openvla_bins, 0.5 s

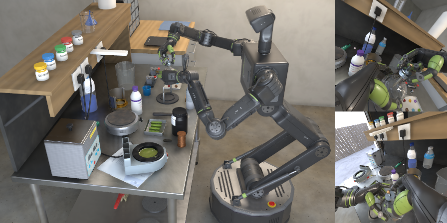R 5 -262 2007, 26 93 -25, -96 22 -18, 16, tips 15 25 124, 15 67 125, 6 45 63, -10 43 56, -22 42 51. L 7 -205 2030, -1 -12 99, 100 -3 0, 74, tips 15 1 124, 24 -88 126, 6 -89 126, -11 -43 56, -22 -41 51. Base. Camera 1873, -2 -85 -52

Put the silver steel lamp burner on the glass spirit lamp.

128 129 128 128 128 128 3 128 128 128 128 128 128 128 128 128 128 128 128 128 128 128 128 128 128 128 128 128 158 128 128 128 128 128 128 128 128 128 128 128 128 128 128 128 128 128 128
